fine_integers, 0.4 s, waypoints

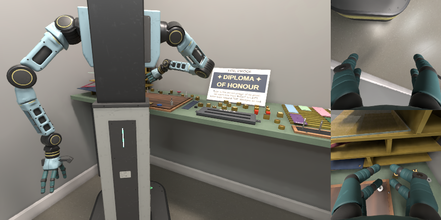R 540 -125 915, 55 63 -55, 75 -66 0, 18, tips 19 -18 129, 19 16 128, -19 16 129, -19 -15 129. L -41 358 480, -19 0 -98, -98 0 19, 112, tips 19 66 131, 19 -66 131, -19 -66 131, -19 66 131. Base. Camera -804 -84 1074, 95 -13 -29, -13 -99 2
54046,-12502,91467,-22432,-10191,-12084,1801,1850,-1834,12922,1857,1588,12845,-1857,1564,12856,-1857,-1537,12853,-4100,35766,47955,21255,-21207,-2008,11170,1859,6608,13105,1857,-6607,13105,-1857,-6607,13105,-1857,6608,13104,0,0,0

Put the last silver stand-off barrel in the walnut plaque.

62852,-17834,90534,-25833,-4488,-14074,2819,1850,-2234,13122,1857,2188,13145,-1857,2164,13156,-1857,-2237,13153,-4098,35752,47963,21259,-21211,-2005,11170,1859,6610,13104,1857,-6607,13105,-1857,-6607,13105,-1857,6613,13102,-17,-15,-1
